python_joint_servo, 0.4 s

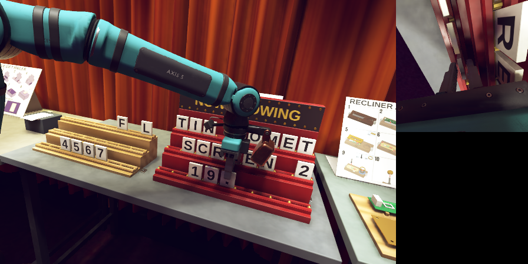R joints 65 9 98 0 73 36, 345 -617 77, 0 0 -100, 98 -21 0, 20. Camera -261 -570 400, 94 9 -32, 12 -99 9
arm.servo_j([1.141, 0.157, 1.709, 0.006, 1.272, 0.636])
arm.gripper.move(0.020)

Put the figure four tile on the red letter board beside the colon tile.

arm.servo_j([1.112, 0.103, 1.713, 0.005, 1.322, 0.665])
